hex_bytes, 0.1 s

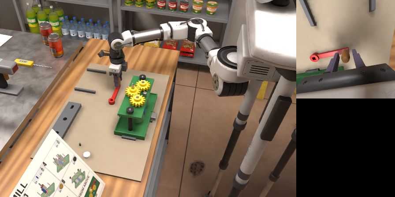R -121 889 1073, 0 100 0, 21 0 98, 40. Base. Camera 938, 2 68 73, 100 -3 0

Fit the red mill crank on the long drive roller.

800800800800800800FEB800800800
